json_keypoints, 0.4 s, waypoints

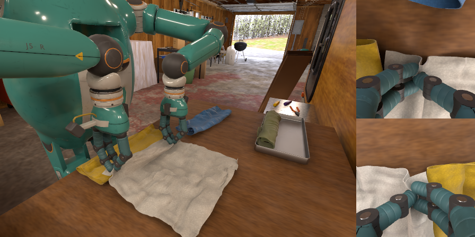R 323 -165 861, -1 0 -100, -100 1 1, 0, tips 0 -6 145, 12 3 146, -12 4 146. L 332 63 818, 0 -1 -100, 100 -1 0, 0, tips 0 6 144, 12 -4 146, -12 -2 145. Base. Camera 624 -394 1138, -47 78 -41, 85 53 3
{"right": {"points": [323.7, -164.5, 980.8, 332.5, -165.0, 860.7, 312.5, -164.7, 860.9], "thumb": [0.0, -5.9, 145.4], "index": [11.5, 2.7, 146.1], "middle": [-11.5, 3.5, 146.1]}, "left": {"points": [331.9, 63.6, 938.2, 342.4, 62.9, 818.3, 322.4, 63.0, 818.2], "thumb": [0.0, 5.6, 144.2], "index": [11.5, -4.2, 145.9], "middle": [-11.5, -2.0, 145.0]}, "base": [0.0, 0.0, 0.000]}

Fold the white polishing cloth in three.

{"right": {"points": [323.7, -164.5, 980.7, 332.5, -164.9, 860.6, 312.5, -164.7, 860.8], "thumb": [0.0, 23.0, 126.6], "index": [11.5, -18.3, 133.2], "middle": [-11.5, -17.8, 133.4]}, "left": {"points": [331.3, 66.4, 955.7, 341.7, 65.7, 835.7, 321.7, 65.8, 835.7], "thumb": [0.0, -20.0, 128.2], "index": [11.5, 17.0, 134.4], "middle": [-11.5, 17.0, 134.3]}, "base": [-0.2, 0.0, 0.000]}
